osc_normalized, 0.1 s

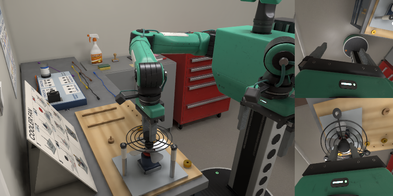R 610 90 160, 0 0 -100, 0 -100 0, 38. L 436 356 264, 0 0 -100, 0 -100 0, 110. Base. Camera 903 650 605, -41 -80 -44, -89 45 1

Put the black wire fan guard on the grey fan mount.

[0.000, 0.001, -0.012, 0.000, 0.000, 0.000, 0.48, 0.000, 0.000, 0.000, 0.000, 0.000, 0.000, -1.00, 0.000, 0.000, 0.000]
